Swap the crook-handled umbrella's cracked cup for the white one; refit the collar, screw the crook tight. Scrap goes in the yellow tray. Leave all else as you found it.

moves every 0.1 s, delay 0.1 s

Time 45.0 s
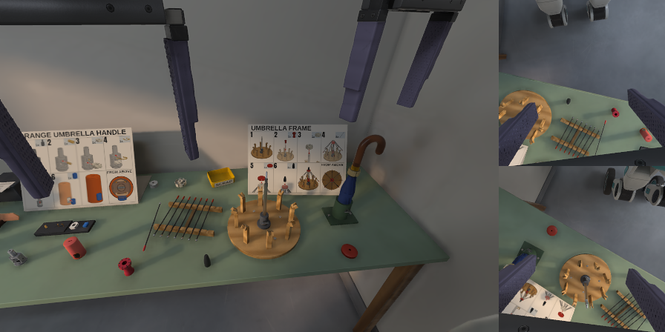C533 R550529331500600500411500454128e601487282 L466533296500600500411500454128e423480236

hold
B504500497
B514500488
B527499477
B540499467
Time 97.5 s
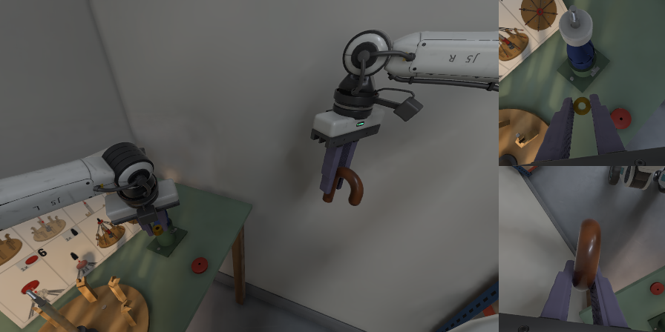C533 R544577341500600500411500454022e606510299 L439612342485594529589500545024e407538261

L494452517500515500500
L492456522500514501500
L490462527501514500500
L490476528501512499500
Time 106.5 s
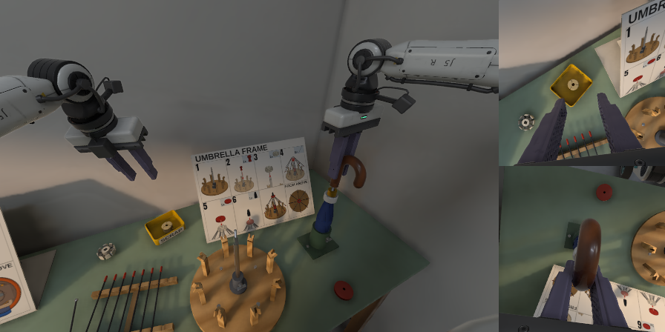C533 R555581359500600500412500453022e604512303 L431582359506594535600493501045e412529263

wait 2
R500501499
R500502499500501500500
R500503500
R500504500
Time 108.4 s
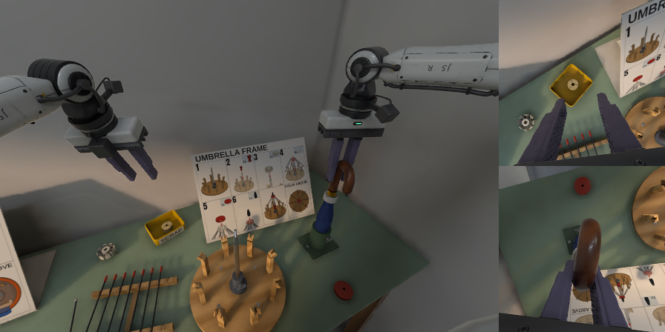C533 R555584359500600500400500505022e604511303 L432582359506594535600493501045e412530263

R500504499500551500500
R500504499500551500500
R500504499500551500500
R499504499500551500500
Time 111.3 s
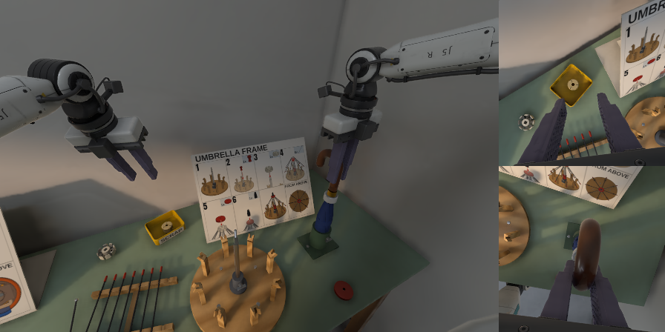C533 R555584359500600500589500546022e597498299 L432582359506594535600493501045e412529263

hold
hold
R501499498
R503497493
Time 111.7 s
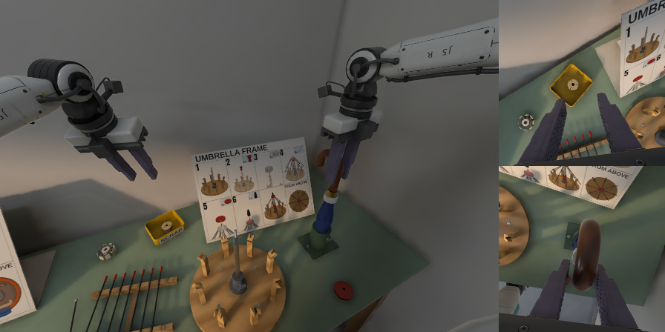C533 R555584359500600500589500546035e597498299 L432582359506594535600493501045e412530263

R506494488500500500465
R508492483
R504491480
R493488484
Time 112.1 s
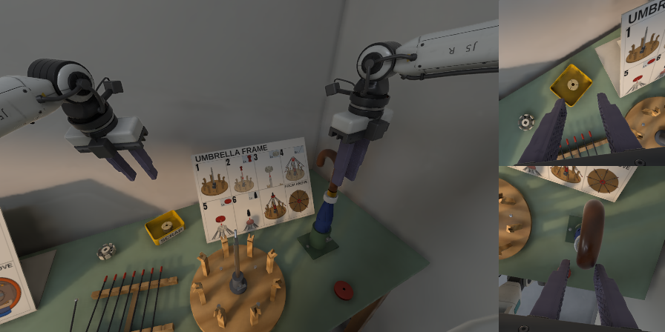C533 R558581353500600500589500546034e601497295 L432582359506594535600493501045e412530263

R482485492
R475487502
R474491511
R480496520
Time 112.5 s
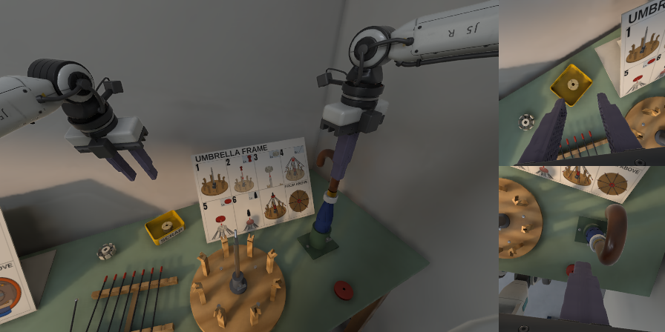C533 R551576350500600500589500546000e598494294 L432582359506594535600493501045e412530263

R488499525500500501500
R494500522
R499500517
R502500513
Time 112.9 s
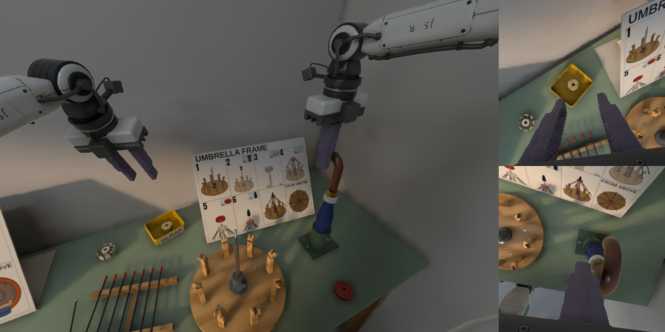C533 R545575360500600499589500546000e589493301 L432582359506594535600493501045e412529263

R505500512
R509500513
R514501514
R522501513
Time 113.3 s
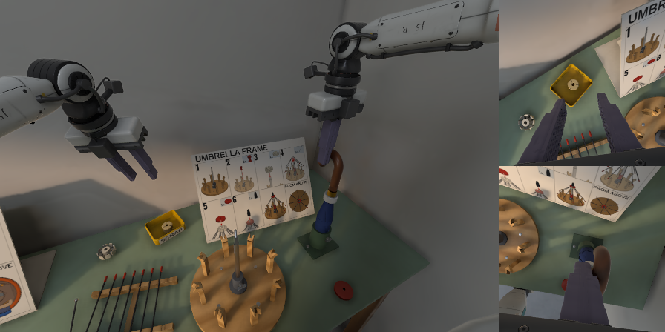C533 R547574365499600499589501546000e587494304 L432582359506594535600493501045e412529263

R529500508
R533500497
R532500484
R523500470
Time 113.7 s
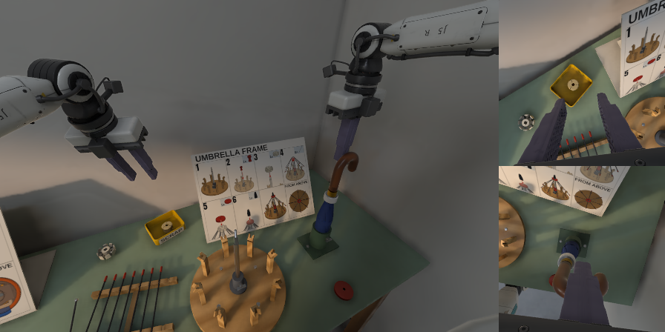C533 R560575367499600500589501546000e593497302 L432582359506594535600493501045e412529263

R509500461
R490500462
R474499470
R462499485
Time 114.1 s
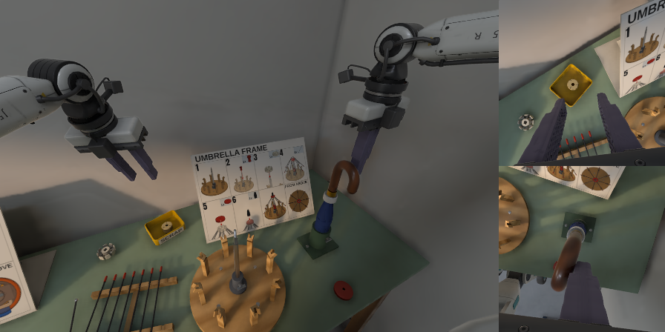C533 R561575352499600500589500546000e604498291 L431582359506594535600493501045e411530263

R460499503
R468501522
R480501535
R499500540
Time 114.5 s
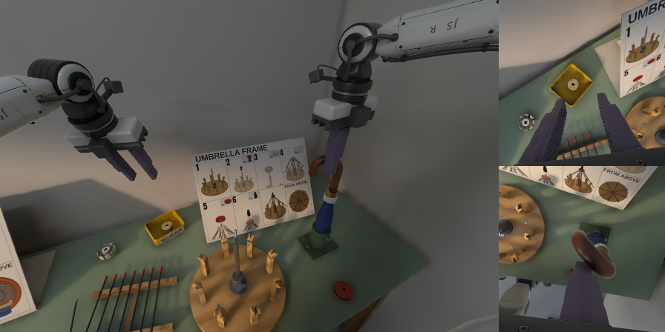C533 R546575356500600500589500546000e594493297 L432582359506594535600493501045e412530263

R518500536
R533500523
R540500506
R538500486
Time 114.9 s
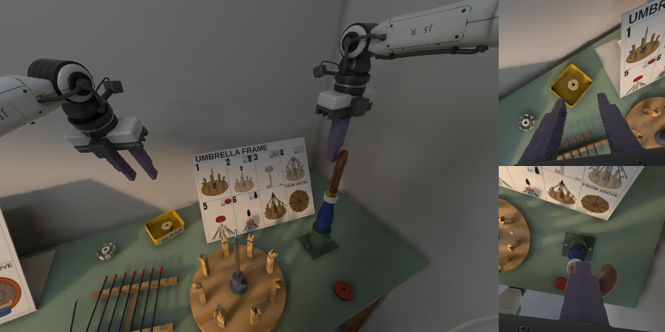C533 R555575368499600499589501546000e590496303 L432582359506594535600493501045e412529263

R528500471
R510500462
R491500461e519501480
R474500470
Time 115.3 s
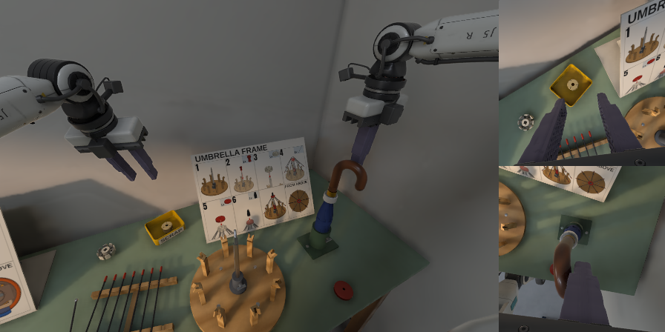C533 R564575358499600500589501546000e603498294 L431582359506594535600493501045e411530263

R464500483
R461500503
R466500520
R480500534
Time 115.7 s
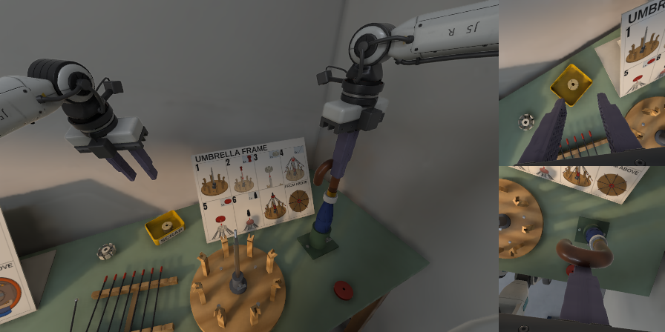C533 R549575352500600500589500546000e599495295 L432582359506594535600493501045e412530263

R497500540
R517500536
R532500525
R541500508
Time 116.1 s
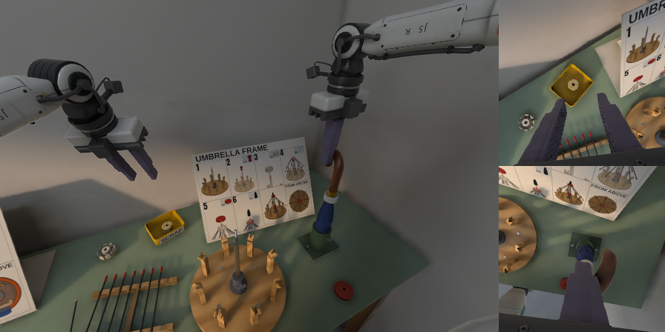C533 R551575367500600499589501546000e589496304 L432582359506594535600493501045e412529263

R539500488
R527500471
R512500462
R492500462
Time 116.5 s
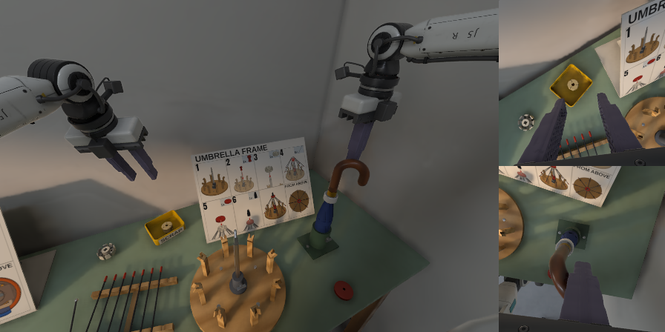C533 R564575360499600500589501546000e600499297 L432582359506594535600493501045e412530263

R476500468
R466500481
R464499498
R469500509
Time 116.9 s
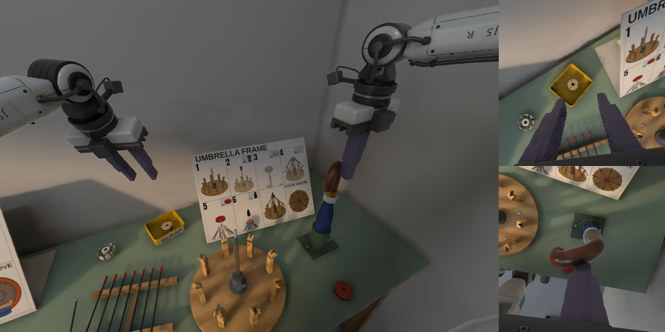C533 R553575349500600500589500546000e603496292 L432582359506594535600493501045e412530263

R478500515
R487500515
R493500511
R498500506
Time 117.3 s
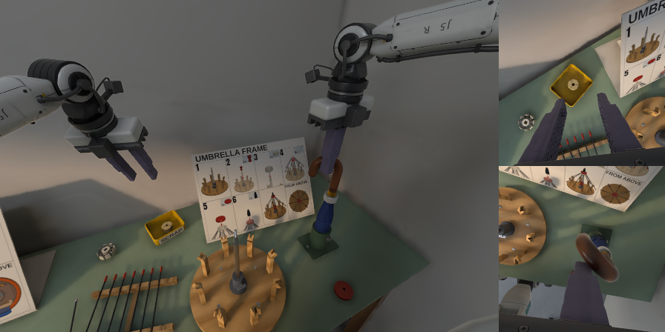C533 R545575355500600499589500546000e593493298 L432582359506594535600493501045e412530263

hold
hold
hold
hold
R500500502
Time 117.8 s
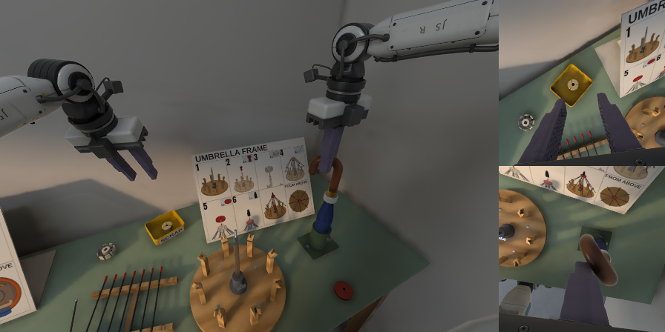C533 R545575356499600500589501546000e592493299 L432582359506594535600493501045e412530263

R499500504
R499500505
R499500506
R500500506
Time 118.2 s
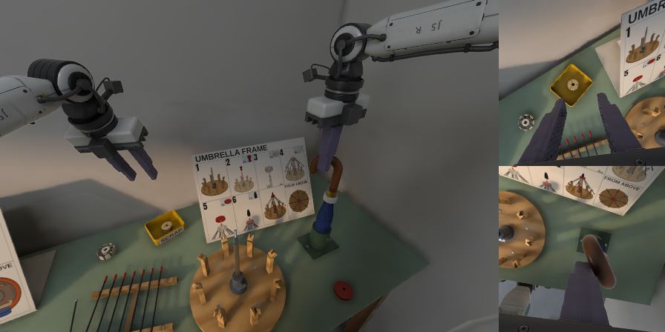C533 R544575357500600500589501546000e591494300 L432582359506594535600493501045e412530263

R500500505
R500500505
R500500506
R501500506
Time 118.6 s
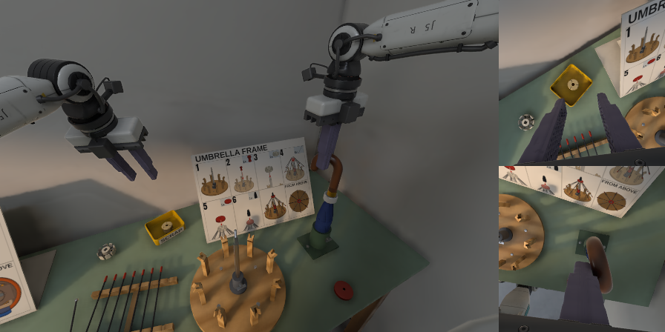C533 R545575360499600500589501546000e590494301 L432582359506594535600493501045e412530263

R501500506
R501500506
R501500505
R502500505
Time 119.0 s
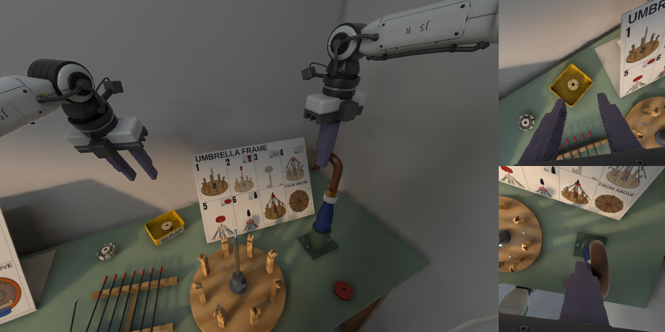C533 R545575362500600500589501546000e589494302 L432582359506594535600493501045e412530263

R503500505
R503500505
R503500505
R503500505
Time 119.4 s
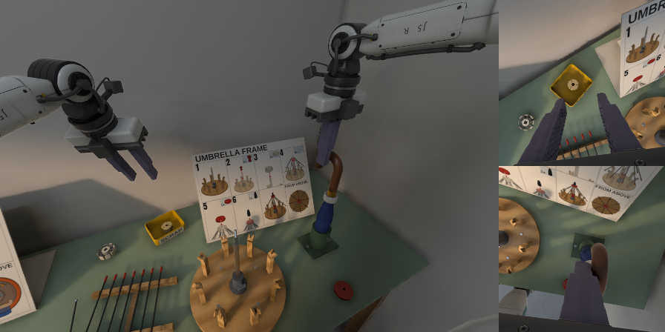C533 R546575364499600500589501546000e588495303 L432582359506594535600493501045e412530263

R503500506
R504500507
R505500507
R507500508
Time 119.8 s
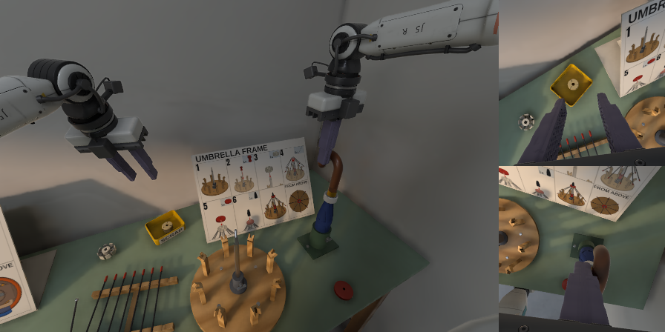C533 R547575366499600499589501546000e588496304 L432582359506594535600493501045e412530263

R508500509
R508500509
R509500510
R511500510
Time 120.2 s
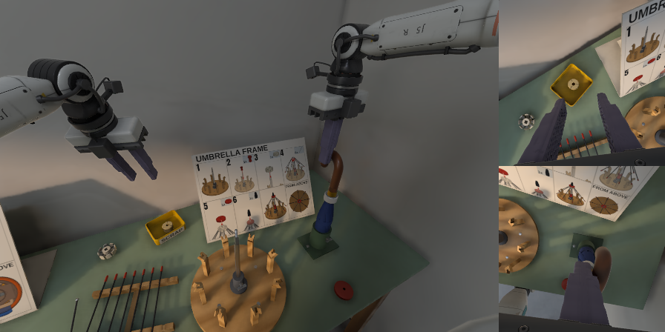C533 R548575366499600498589502546000e589496305 L432582359506594535600493501045e412530264

R501502501500500500500
hold
hold
R502501501
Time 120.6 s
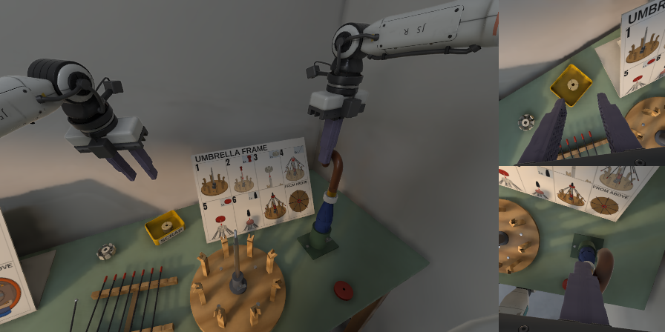C533 R548575366498600498589503546000e588496304 L432582359506594535600493501045e412530263

hold
hold
R497499500
R493496499
R490487498
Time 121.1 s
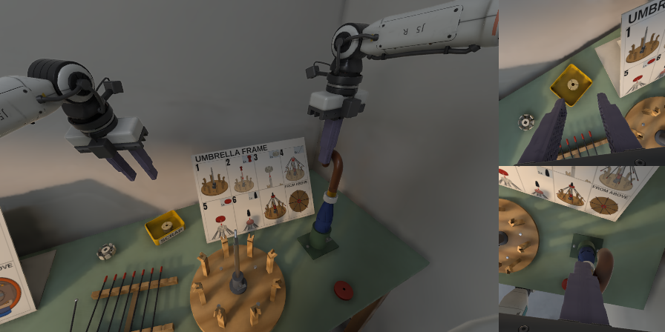C533 R547574366498600498589502546000e588496304 L432582359506594535600493501045e412530263

R489479498500500500540e495496499
R491473498500500500540e497498500
R494471499500500500540e499500501
R497477499500500500540e499499501
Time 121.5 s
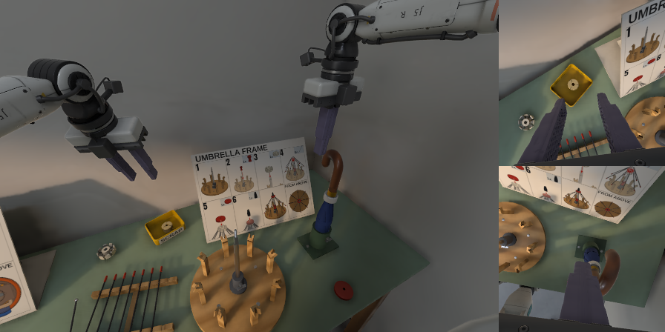C533 R543566365498600498589502546000e586494304 L432582359506594535600493501045e412529263

R499486499499500500540
R499493500500500500528
hold
hold
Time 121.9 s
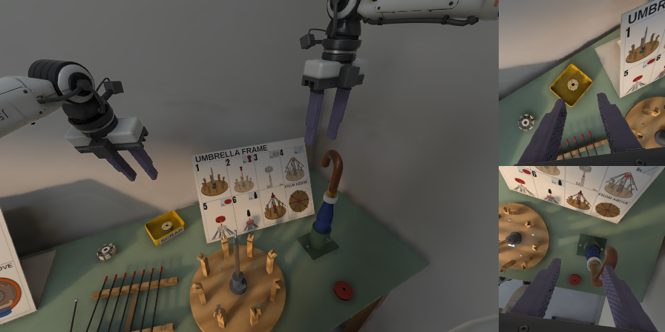C533 R542559365498600498589502546059e585494304 L432582359506594535600493501045e412530263

hold
hold
hold
hold
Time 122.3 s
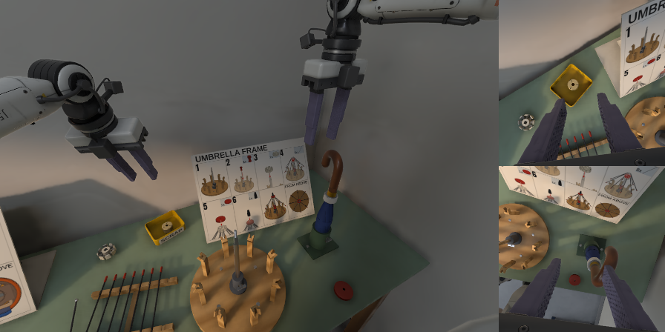C533 R542559365498600498589502546060e585494304 L432582359506594535600493501045e412530263

hold
hold
hold
hold
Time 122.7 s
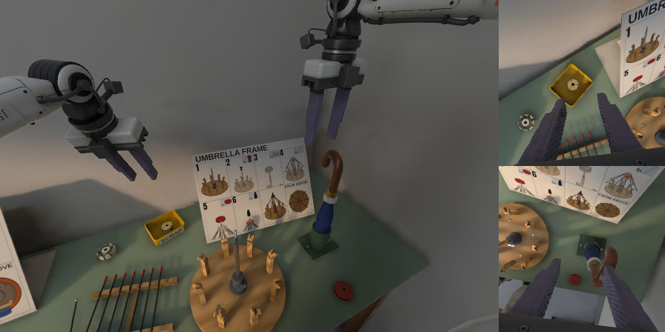C533 R542559365498600498589502546060e585494304 L432582359506594535600493501045e412530263

done
